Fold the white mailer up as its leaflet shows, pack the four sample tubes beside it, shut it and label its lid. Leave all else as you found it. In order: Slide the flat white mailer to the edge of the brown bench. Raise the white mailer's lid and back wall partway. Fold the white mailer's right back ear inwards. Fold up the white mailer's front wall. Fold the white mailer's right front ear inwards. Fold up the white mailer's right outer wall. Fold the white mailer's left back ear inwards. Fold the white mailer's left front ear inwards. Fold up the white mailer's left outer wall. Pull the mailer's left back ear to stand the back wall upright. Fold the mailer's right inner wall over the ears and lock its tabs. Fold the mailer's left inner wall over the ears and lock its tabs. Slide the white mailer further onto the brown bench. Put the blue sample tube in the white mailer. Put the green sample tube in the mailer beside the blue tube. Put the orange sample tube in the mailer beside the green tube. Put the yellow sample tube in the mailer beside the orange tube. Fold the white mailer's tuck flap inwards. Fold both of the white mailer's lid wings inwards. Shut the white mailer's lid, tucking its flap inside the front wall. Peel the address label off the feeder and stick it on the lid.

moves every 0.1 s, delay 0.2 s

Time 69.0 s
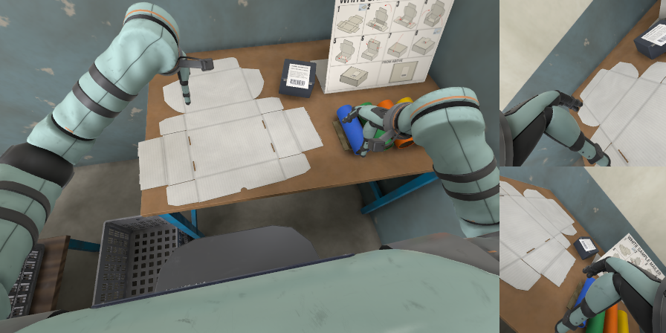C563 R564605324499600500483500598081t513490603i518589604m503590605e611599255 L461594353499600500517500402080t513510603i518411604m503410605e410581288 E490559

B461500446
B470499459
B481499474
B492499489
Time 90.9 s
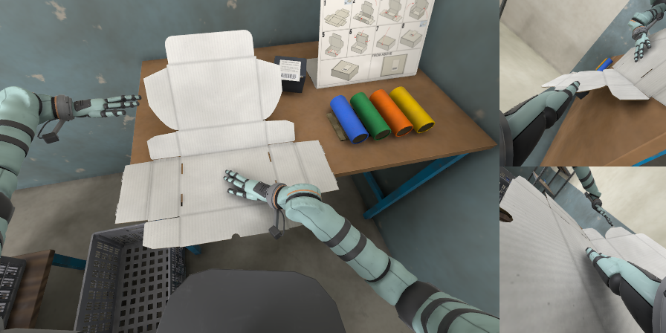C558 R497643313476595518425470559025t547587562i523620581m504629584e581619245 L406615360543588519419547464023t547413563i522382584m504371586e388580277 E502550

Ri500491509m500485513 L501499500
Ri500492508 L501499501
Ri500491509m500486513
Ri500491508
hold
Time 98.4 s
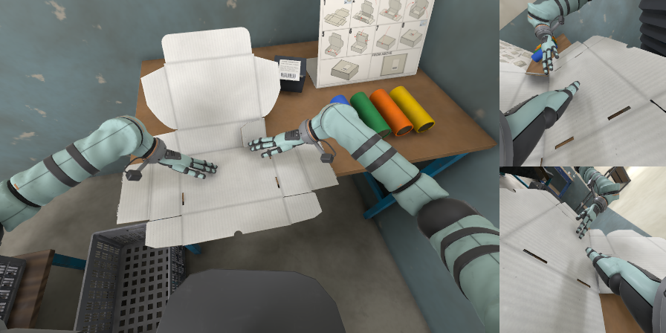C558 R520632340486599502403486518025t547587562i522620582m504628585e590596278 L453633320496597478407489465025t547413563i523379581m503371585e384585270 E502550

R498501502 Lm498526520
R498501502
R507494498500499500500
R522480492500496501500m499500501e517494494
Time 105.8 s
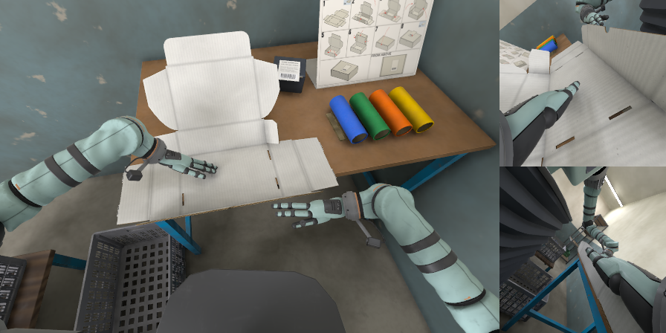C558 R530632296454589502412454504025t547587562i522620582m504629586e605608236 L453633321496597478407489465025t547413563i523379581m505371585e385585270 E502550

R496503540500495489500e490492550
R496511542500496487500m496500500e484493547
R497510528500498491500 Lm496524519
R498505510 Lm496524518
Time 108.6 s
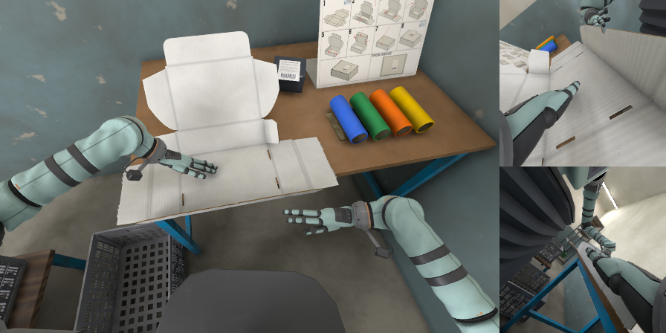C558 R538637290449586504415448507025t547587562i522620581m503629586e607608225 L453633321496597478407489465025t547413563i523379581m504371585e385585270 E502550

R540492528499487487500
R525488529495492487500
R508483529490499487500
R493484528487504488500 Lm495524519
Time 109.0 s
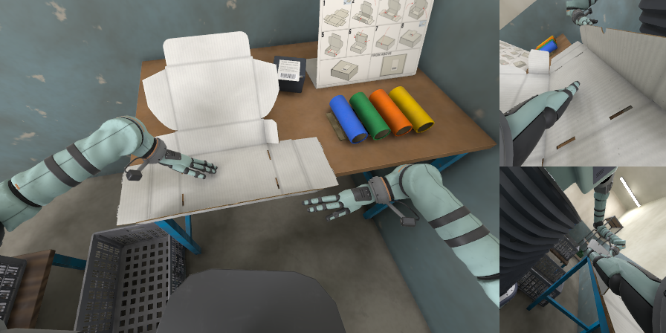C558 R555634301466594495407465491025t547587562i522620581m503629586e615596244 L453633320496597478407489466025t547413563i523379581m504371586e384585270 E502550

R484487525485505489500m500501499
R479490518485505491500
R475493511486504493500
R473495505486504494500m498501499
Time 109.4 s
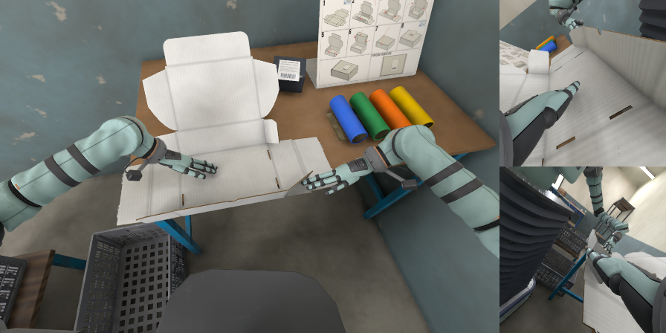C558 R552629312481595476402481500025t547587562i522620581m505629586e613589262 L453633320496597478407488466025t547413563i523379581m504371585e384585270 E502550

R472496502486504494500m497500499
R471498498486503495500 Lm494525519
R471500493486502495500
R471501485485502494500m499500499
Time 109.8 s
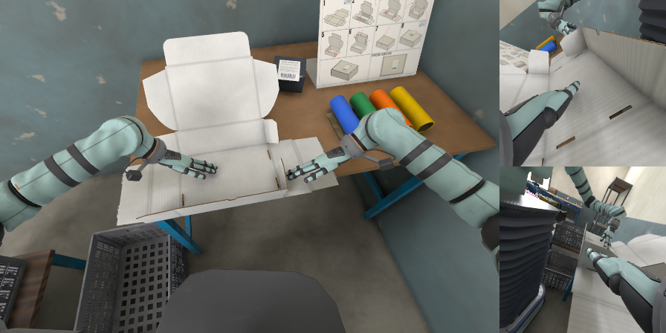C558 R539627313489588454401492510025t547587562i522620581m503629586e606587273 L453633320496597478407489466025t547413563i523379581m504371585e384585270 E502550

R473502480485501494500m501500500
R483501485490501495500m501500501
R493500492495500498500
R498499496498500499500
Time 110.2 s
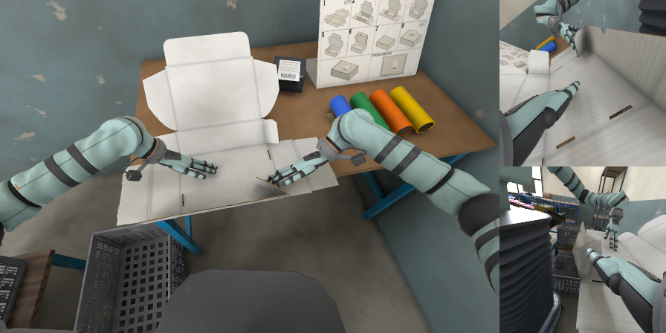C558 R529627306495578437401503512025t547587562i522620582m503629585e601588278 L453633320496597478407489466025t547413563i523379581m504371585e385585270 E502550

R499499497498500499500
R499500498i501501499
R499500498499500500500
R499499497499500499500
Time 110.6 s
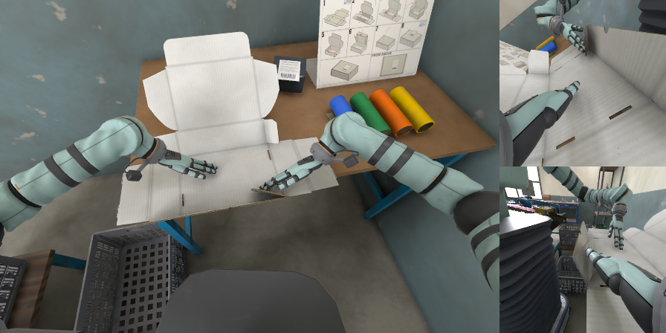C558 R529627305496576435401505512025t547587562i522620582m503629586e601588278 L453633320496597478407489466025t547413563i523379581m504371586e384585270 E502550

R498499497498500499500
R498499497
R499499497499499499500
R499499497499499499500
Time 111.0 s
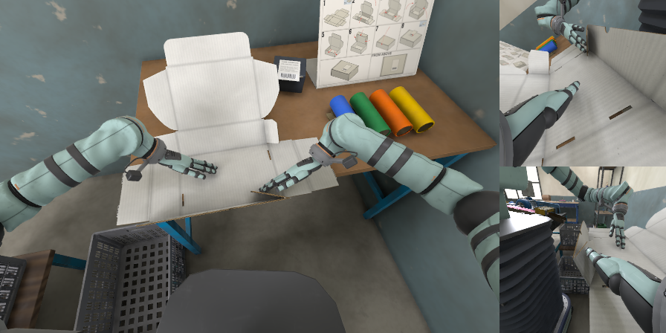C558 R528627303496574433401506512025t547587562i522621581m503629586e601588278 L453633320496597478407489466025t547413563i523379581m504371586e384585270 E502550

R499499499
R504500508505500504500
R510501518511500507500
R517500522514500508500e505507490
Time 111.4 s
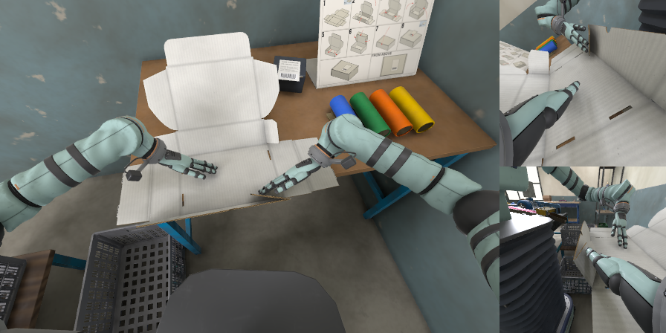C558 R528627303497574433401506511025t547587562i523621580m503629586e601588278 L453633320496597478407489466025t547413563i523379581m504371586e384585270 E502550

R522500522516500508500e507506488
R527499520517500507500i500499501
R531498519518500505500
R536498517519500503500
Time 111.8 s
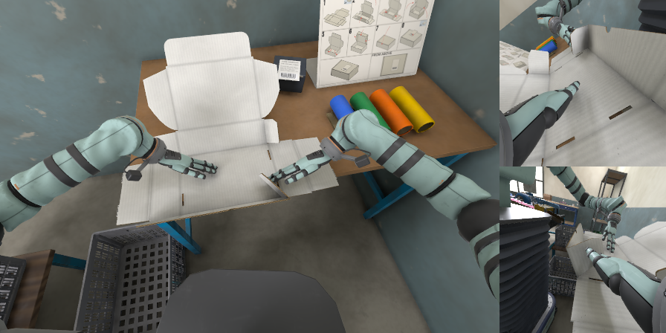C558 R538628314485588454401489511025t547587562i523621581m503629586e605590272 L453633320496597478407489466025t547413563i523379581m504371586e384585270 E502550

R537499513518499502500
R532502500517499504500
R526505487517500507500 Lm494525518
R523506480517501509500
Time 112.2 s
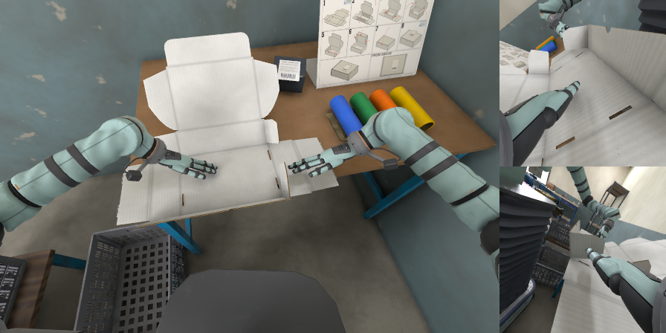C558 R551628320481595477402482507025t547587562i523620581m503629586e612590263 L453633320496597478407489466025t547413563i523379581m504371586e384585270 E502550

R521505480515501509500
R512503488509500505500
R503501497 Lm495525518
hold
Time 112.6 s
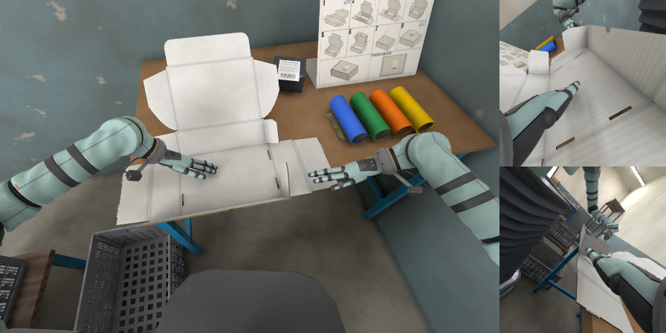C558 R561631313469595501405469502025t547587562i523620581m503629586e616594246 L453633320496597478407489466024t547413563i523379581m503372586e384585270 E502550

hold
hold
hold
R501509489500502504500
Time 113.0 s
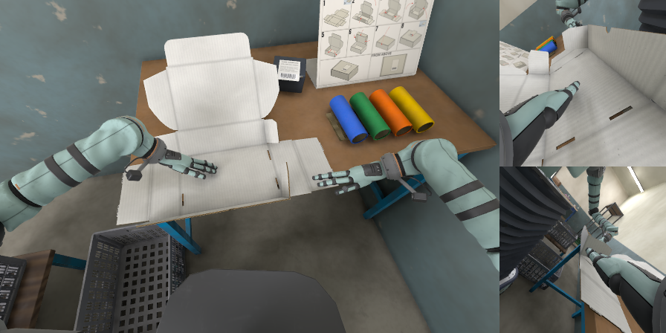C558 R561631313469595501405469502025t547587562i523620581m503629586e616594246 L453633320496597478407489466024t547413563i523379581m503372586e384585270 E502550

R502519479500503508500 Lm495524518
R503522475500503509500
R503523477500504509500 Lm495524519
R500525485500502509500 Lm495525519
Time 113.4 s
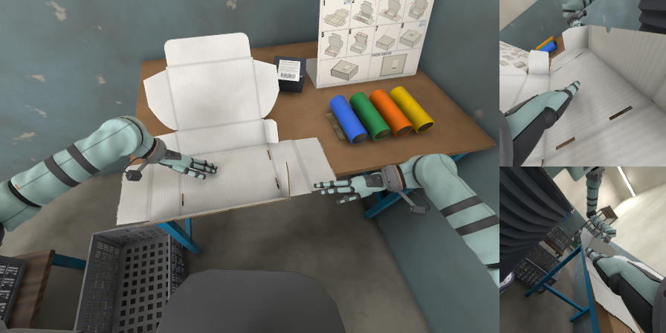C558 R562637306460592502408460505025t547587562i523620581m503629586e615599236 L453633320496597478407489466024t547413563i523379581m503372586e384585270 E502550

R498527494501500510500 Lm495525519
R497528497501500510500 Lm495525519
R496526501500500509500
R492515521500500506500 Lm495524519
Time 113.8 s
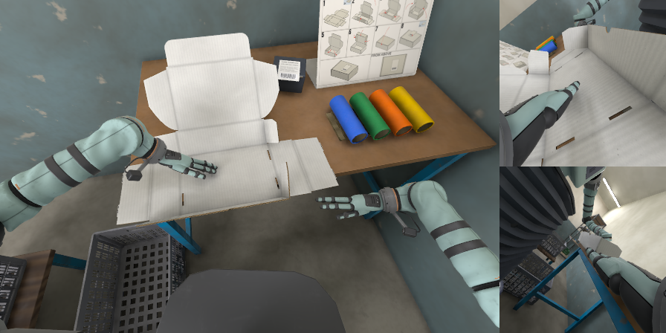C558 R561649301446584504416446506025t547587562i523620581m503629586e608606232 L453633320496597478407489466025t547413563i523379581m503371586e384585270 E502550

R489502538500500503500
R489487529500500500500
R489474511500500498500
R487467499500500495500m500501499 Lm494524519
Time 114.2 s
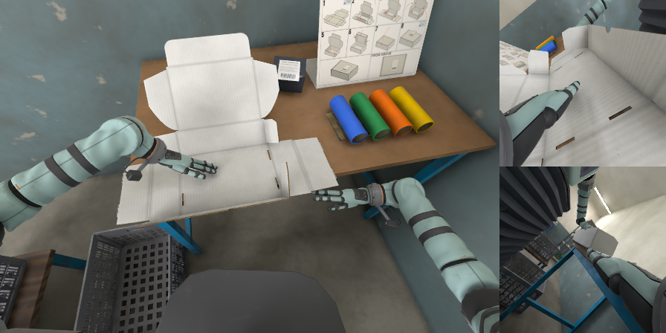C558 R557651312441581504420441506025t547587562i523620581m503629586e603608243 L453633320496597478407489466025t547413563i523379581m504371586e384585270 E502550

R483466495500498491500
R479467496500497487500m501501498 Lm494524518
R476468498499496484500 Lm495523518
R473470499499495484500m502502497e508486521
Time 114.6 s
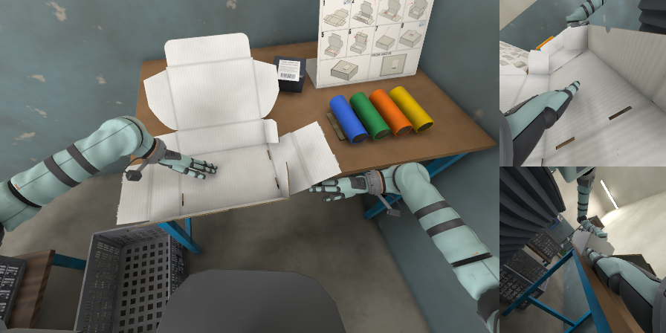C558 R550638311453588502412453504023t547587562i523620581m502626589e609603243 L453633320496597478407489466025t547413563i523379581m503371586e384585270 E502550

R472475498500495485500m502504495 Lm495523518
R480485498500497490500
R489493499500499495500m502505494
R493497500 Lm495523517
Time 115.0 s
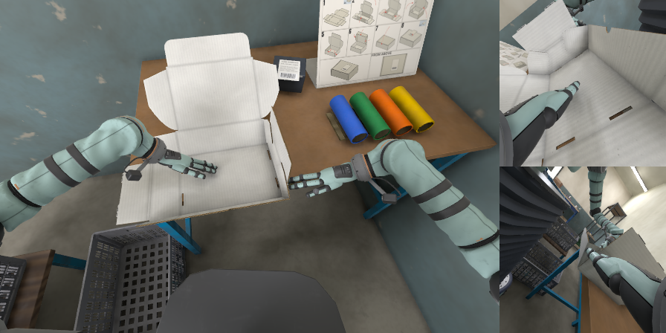C558 R541628310473596500404473499023t547587562i523620581m503624590e611598251 L453633320497597478407489466025t547413563i523379581m504371586e384585270 E502550

R494498500500500499500m501507492
R494498499500500498500 Lm495523517
R496499500m500508492
R510503501500501505500m500507492
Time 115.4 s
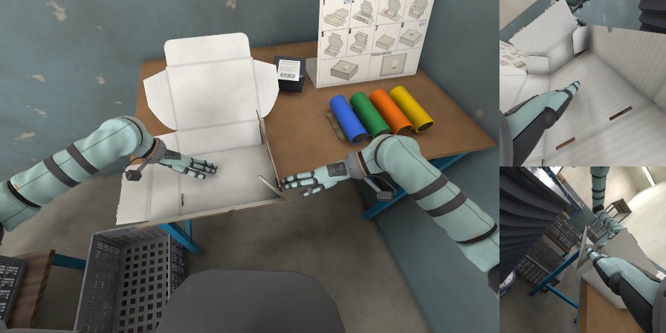C558 R539627310476597500403476500023t547587562i523620581m504625589e611597253 L453633320496597478407489466025t547413563i523379581m504372586e384585270 E502550

R525509501500503512500m500507493
R533521496500504513500m500504494
R535527488500504509500m500504495
R530510476500503501500
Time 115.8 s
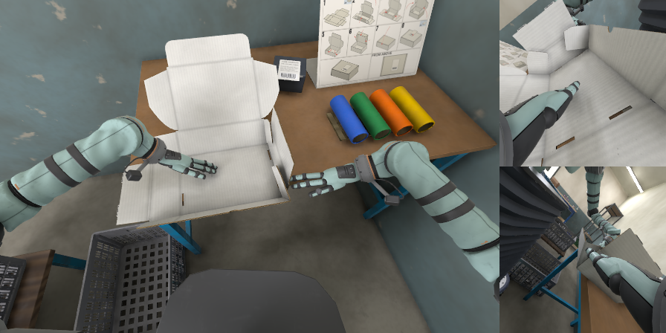C558 R547632310463593501407463503027t547587562i523620581m504633580e612600245 L453633320496597478407489466025t547413563i523379581m504371585e384585270 E502550

R522485470500501493500m500499502
R508465480500499490500m500497504
R497453495499498489500m500496505 Lm495524518
R493448503499497489500m500497504e517466526
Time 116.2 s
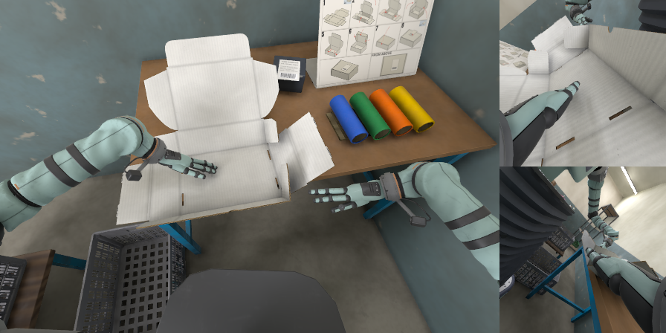C558 R557628300469595502405469505027t547587562i523620581m504633581e620593234 L453633320496597478407488466025t547413563i523379581m503371585e384585270 E502550

R491451507499497490500m500498503e511468531
R481469517499497491500e498482543 Lm495524519
R470488529500496492500e483498554
R464497535500496493500e474504556
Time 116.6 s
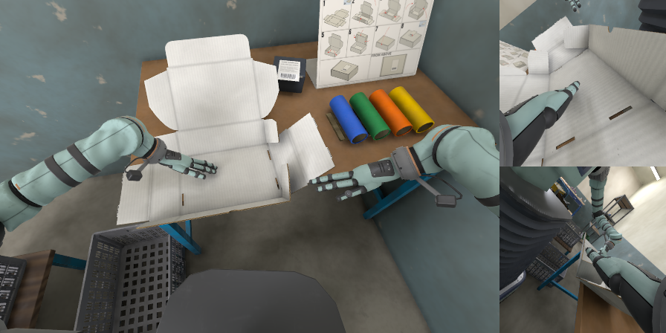C558 R552609304485599500401485501025t547587562i523620581m504630585e624581249 L453633321496597478407488466025t547413563i523379581m503371585e384585270 E502550

R463498536500496493500e469502554 Lm495524519
R463498535501495493500
R463500532500496493500
R462509520495500493500
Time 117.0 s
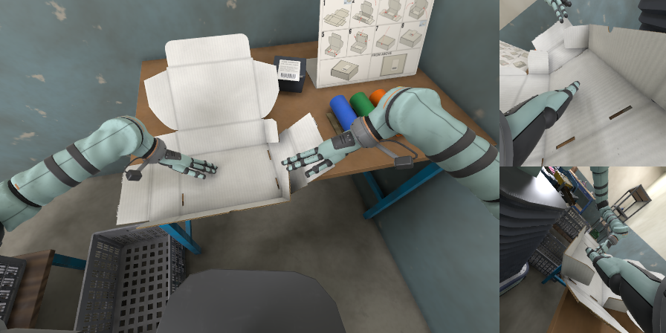C558 R537608319496600499400496494025t547587562i523620581m504629586e611581273 L453633320496597478407489466025t547413563i523379581m504371585e384585270 E502550

R461518508491504493500
R461523503489506493500
R461524502489507493500
R461524502488507493500
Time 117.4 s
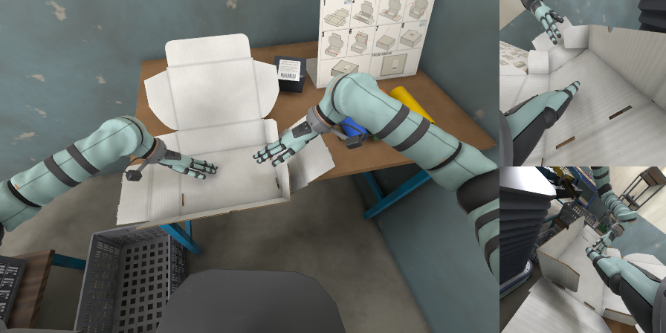C558 R521615324508599487400507498025t547587562i523620581m504629586e596580287 L453633320496597478407489466025t547413563i523379581m504371585e385585270 E502550

R463524501489506494500
R475522500493504497500
R488519500497503499500
R495517500e490513495 Lm494525519
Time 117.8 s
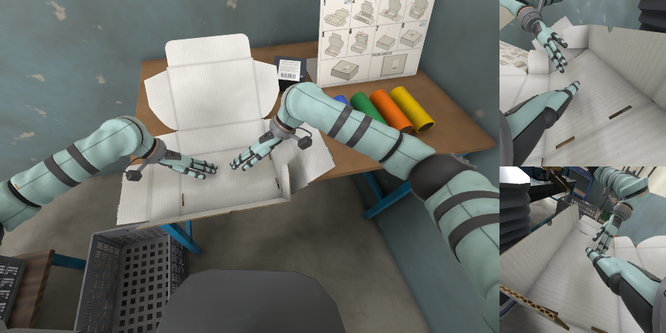C558 R507625324515594471402517504025t547587562i523620581m504629586e581582293 L453633320496597478407489466025t547413563i523379581m504371585e385585270 E502550

R497517500499501501500
R496517500
R496516500499501500500m499497502
R497513499m497497503
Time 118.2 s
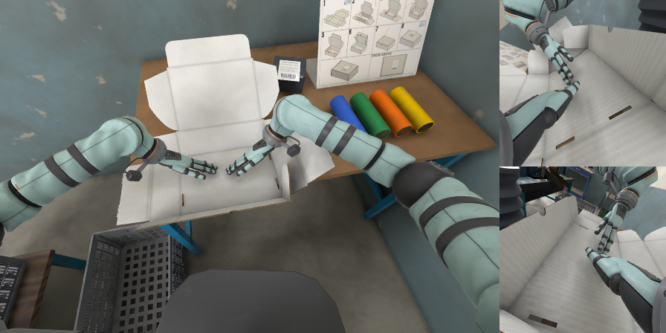C558 R505633325512594469401515506026t547587562i523620581m507631583e577587292 L453633320496597478407488466025t547413563i523379581m503371586e384585270 E502550

Rm496497504
Rm496497504 Lm496524518
Rm495496505
Rm494496506 L496507498
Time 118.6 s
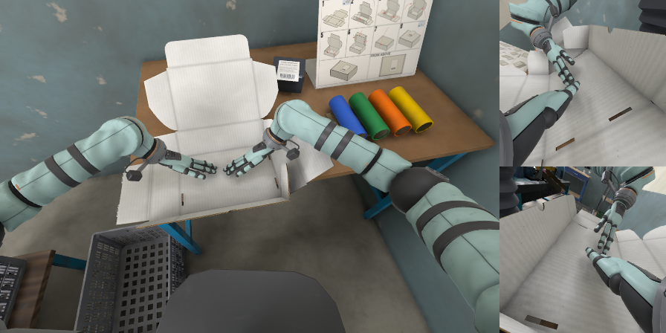C558 R504634325509595469401512507027t547587562i523620581m510633580e576589291 L453633321496597478407489466025t547413563i523379581m503372586e384585270 E502550

Rm493494508 L498492497496498507500m496523518
Rm492493509 L497478495497497506500
Rm491493509 L488479492504500503500m499521514e487488492
Rm489492510 L479487488511503498500m501504503
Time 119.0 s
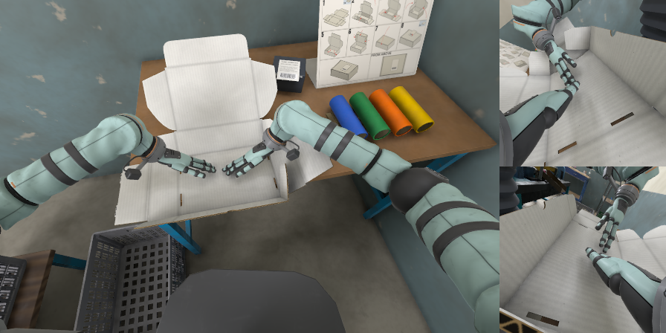C558 R504634324509595469401512507027t547587562i523620581m511634579e576589290 L452627318494597478408486463015t547413563i523379581m499391602e383581270 E502550

Rm488490512 L476492486515505495500m504485490
Rm488489512 L474494487515505495500m504481487
R500505499m488487514 L467498492510500496500m503484487
Rm488487514 L460501496504495497500m501491492
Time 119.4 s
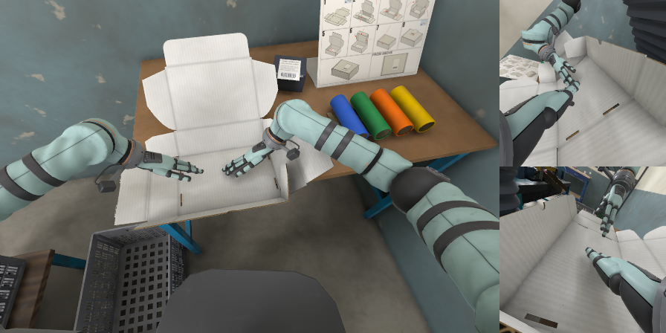C558 R504633324509595469401512507027t547587562i523620581m508633580e577589290 L442624314500600499406500467021t547413563i523379581m503379594e374579255 E502550

Rm487487514 L457503497501493497500m501494494
Rm487486514 L456504497501493497500m500496495e492492471
Rm486485515 L457503497501494498500m500499498e495495473
Rm486484515 L457503497501493498500m500500499
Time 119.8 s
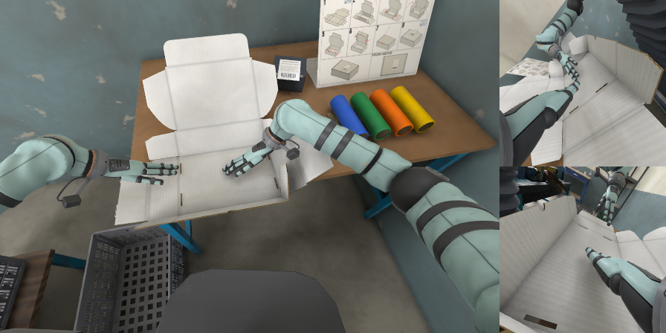C558 R504633324509595469401511506027t547587562i523620581m507632581e577589291 L423625313506600503409506458024t547413562i523379581m504373588e369574241 E502550

Rm486484515 L457503497501493497500m500501500
Rm485485514 L460504500501493498500m500501500
Rm485485514 L475508516501491499500m500496495
Rm485484514 L490512533500489500500m500495494
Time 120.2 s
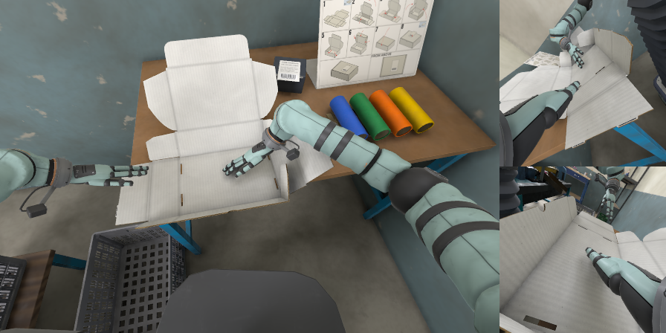C558 R504634325509595469401511506026t547587562i523620581m506632582e577589291 L407627313509599505414511450022t547413562i523379581m503376591e368573232 E502550

L497513541500488501500
Rm485483515 L499513541500488501500
L499513541500488501500
Rm484483515 L502512539501490501500m500501500
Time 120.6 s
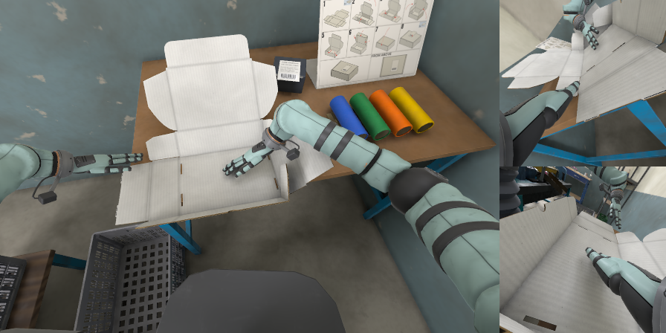C558 R504634325508595470401511506026t547587562i523620581m505631582e577589291 L403633328509599506424511436023t547413562i523379581m503374589e371580242 E502550

Rm484482515 L518505529501500501500m500497496
Rm484481516 L532496517501511500500m500497496
Rm484480516 L525487502501513500500
L511481489500511500500i500501500
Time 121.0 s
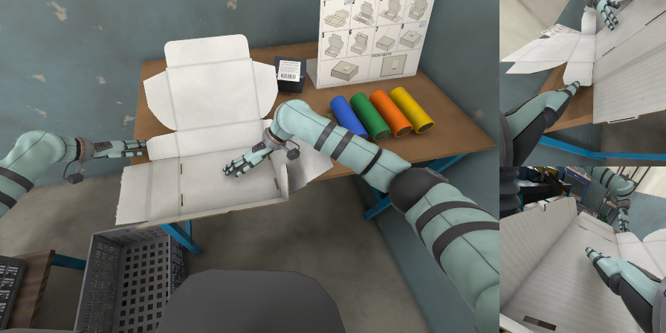C558 R504633325508595470401510506026t547587562i523620581m504631583e577589290 L411635340509599507423511438023t547413562i521379582m503374590e377585254 E502550

Rm484480517 L512479478500512500500
Rm485480516 L520477473500514500500i501500500
Rm485479517 L527480473500512499500i502498498
L533486476501509497500
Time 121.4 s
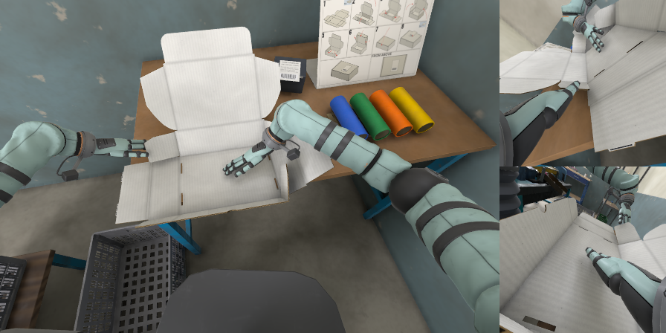C558 R504633325508595470401510506026t547587562i523620581m503631584e577589291 L416627332510599506413511451022t547413562i521382584m503374589e373580251 E502550

Rm485478517 L539496484501503497500i502498497
Rm486478517 L542505494500498499500i502498497m500501500
L541514503499495499500i500498497m501498497
Rm486477517 L536518509500493499500i500500499
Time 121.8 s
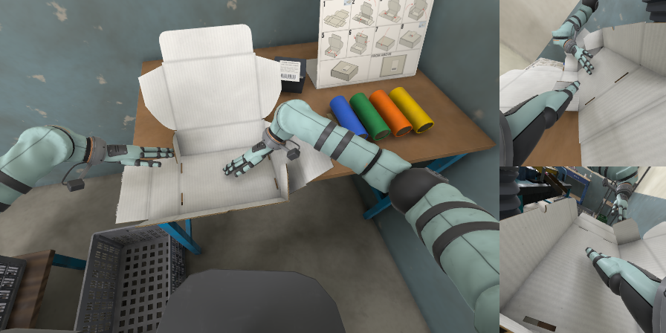C558 R503633325508595470401510506026t547587562i523620581m503630584e577589291 L434626326512599506412514455023t547413562i523379581m503375591e374581250 E502550

Rm486477518 L522513508500495500500i499501501m501496495
L508505504500498500500m501496495
L502502502m500496494
L501502502m500496494
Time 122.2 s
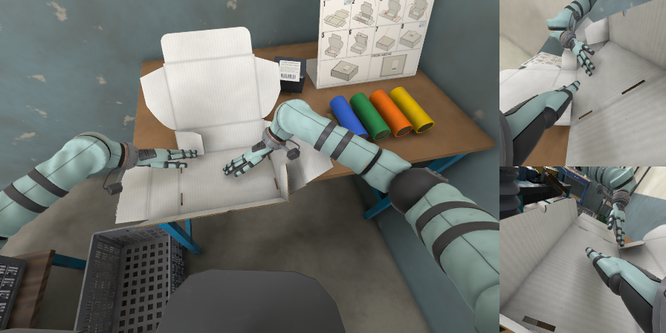C558 R503633325508595470401510505025t547587562i523620581m503630584e577589291 L442631328512599507415514450023t547413562i523380581m504374590e378587254 E502550

Rm487477517 L501501502m500496494
L502501502m500496493
L502501502m500496493
Rm487476517 L501502502m500496493
